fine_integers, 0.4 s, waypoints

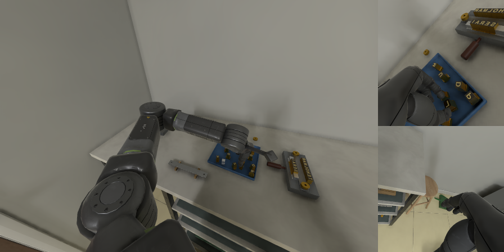R 320 -389 241, 0 0 -100, 100 0 0, 96, tips 15 -12 123, 21 106 124, 4 106 125, -13 107 122, -28 104 102. L 455 255 50, 0 0 -100, -97 -23 0, 9, tips 15 -30 125, 15 -65 125, 7 -43 74, -10 -40 66, -21 -39 60. Base. Head 56 32. Camera 83 73 502, 43 70 -57, 82 -57 -7
31977,-38864,24083,-22181,-22230,4,9600,1495,-1204,12306,2111,10564,12424,395,10632,12532,-1254,10668,12163,-2815,10436,10223,45473,25538,4963,24609,-19521,-58,914,1466,-2974,12468,1499,-6461,12530,655,-4315,7359,-960,-3990,6585,-2147,-3872,5980,0,0,0,9687,5613

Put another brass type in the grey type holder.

31973,-38851,24092,-22183,-22231,6,9600,1492,-1200,12307,2112,10562,12425,393,10631,12533,-1256,10666,12164,-2816,10434,10224,45491,25459,3506,24575,-19489,-33,920,1452,-2979,12470,1473,-6444,12526,646,-4338,7351,-964,-3984,6577,-2129,-3866,5983,0,3,-1,9685,5613
